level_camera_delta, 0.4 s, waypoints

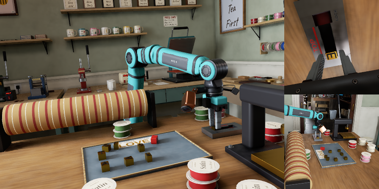R 275 304 892, 0 100 0, 22 0 -97, 37. Base. Camera 346, -1 17 99, 100 8 0

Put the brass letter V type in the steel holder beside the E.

R393446430500551500510 B500500500
